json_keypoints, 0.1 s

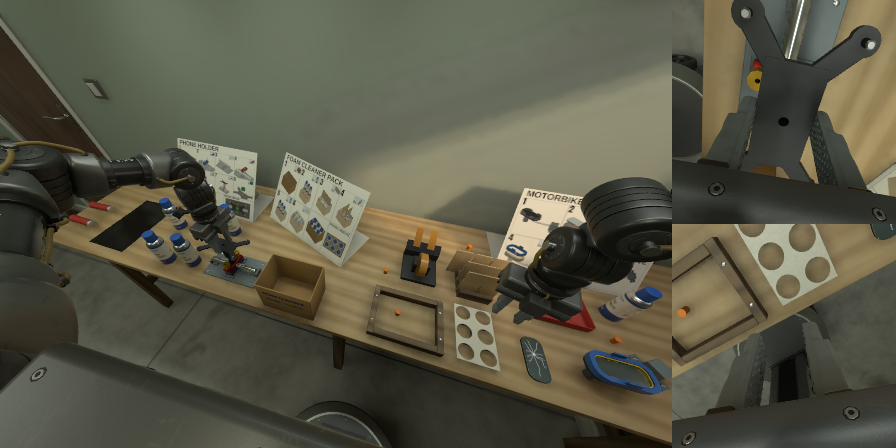R 419 -290 242, 0 0 -100, -34 -94 0, 31. L 501 499 144, -1 0 -100, 100 -7 -1, 44. Base. Camera 129 20 725, 68 17 -71, 24 -97 0
{"right": {"points": [419.2, -289.6, 361.9, 428.1, -266.3, 241.8, 410.9, -314.0, 242.0]}, "left": {"points": [501.9, 499.1, 263.8, 532.7, 496.5, 143.6, 469.4, 501.2, 144.0]}, "base": [0.0, 0.0, 0.000]}

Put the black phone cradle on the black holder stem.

{"right": {"points": [419.1, -289.7, 361.9, 428.0, -266.4, 241.8, 410.7, -314.1, 242.0]}, "left": {"points": [502.0, 499.2, 259.6, 527.9, 497.0, 139.5, 474.5, 500.9, 139.8]}, "base": [-0.2, 0.0, 0.001]}
